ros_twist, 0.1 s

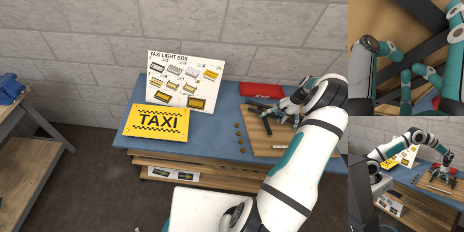R 656 -305 28, 1 9 -100, 97 -25 -1, 21, tips 0 -20 133, 89 -29 145, 11 14 132, -11 14 132, -89 -29 145. Base. Head 8 53. Camera 16 195 796, 59 8 -80, 14 -99 0

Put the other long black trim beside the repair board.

twist: {linear: {x: 0.000, y: 0.000, z: 0.000}, angular: {x: 0.00, y: 0.00, z: 0.00}}
gripper: {position: 0.006}
thumb: {thumb_x: 0.000, thumb_y: -0.020, thumb_z: 0.015}
index: {index_x: 0.000, index_y: 0.000, index_z: 0.000}
middle: {middle_x: -0.003, middle_y: 0.022, middle_z: 0.013}
ring: {ring_x: -0.003, ring_y: 0.027, ring_z: 0.022}
little: {little_x: 0.000, little_y: 0.000, little_z: 0.000}
cmd_vel: {linear: {x: 0.000, y: 0.000}, angular: {z: 0.00}}
head: {pan: 0.00, tilt: 0.00}
